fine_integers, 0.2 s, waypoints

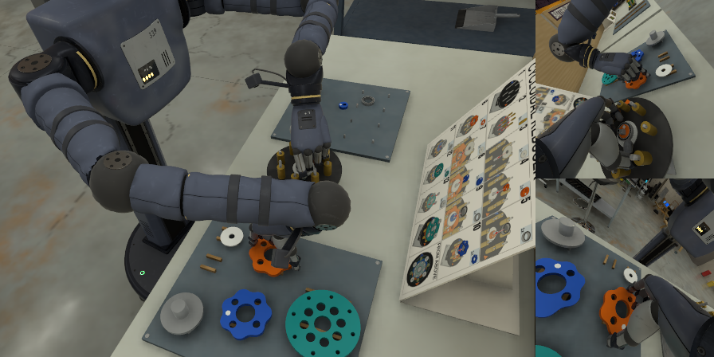R 555 -219 19, 0 0 -100, -100 6 0, 59, tips 15 -4 124, 15 98 126, 6 43 74, -10 40 66, -22 39 59. L 523 -33 68, 0 0 -100, -52 85 0, 23, tips 17 -20 107, 17 -72 107, 6 -44 66, -9 -42 59, -22 -40 53. Base. Camera 830 -571 707, -41 55 -73, 85 51 -9
55504,-21869,1859,21541,-22808,-7,5912,1496,-365,12423,1494,9770,12609,641,4324,7383,-994,4039,6604,-2162,3864,5949,52348,-3281,6797,-8529,30186,0,2342,1660,-1954,10718,1670,-7176,10744,622,-4416,6579,-931,-4161,5877,-2183,-4036,5329,0,0,0

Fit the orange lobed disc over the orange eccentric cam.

55496,-21869,1889,21551,-22816,9,4402,1455,-83,12440,1494,10070,12509,643,4388,7327,-996,4044,6607,-2140,3858,5950,52370,-3285,9980,-8516,30182,-9,2442,1630,-1890,10651,1670,-7376,10744,622,-4316,6979,-931,-4161,6077,-2183,-4036,5529,14,1,1
